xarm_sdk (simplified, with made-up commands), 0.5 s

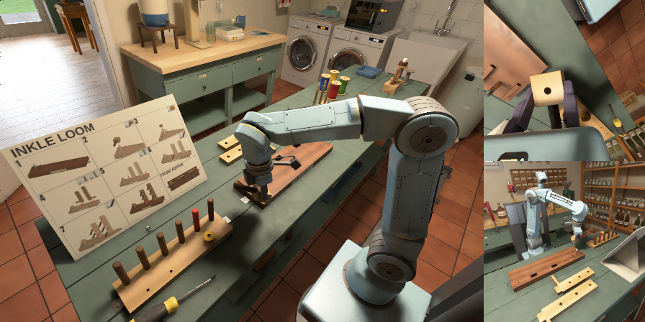R 394 193 98, -22 -6 -97, -88 44 17, 43. Camera 140 576 601, 51 -57 -65, -72 -70 5
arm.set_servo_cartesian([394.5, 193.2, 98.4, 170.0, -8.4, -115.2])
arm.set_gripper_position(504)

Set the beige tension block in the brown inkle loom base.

arm.set_servo_cartesian([425.9, 167.2, 118.0, 180.0, -2.3, -86.1])
arm.set_gripper_position(394)
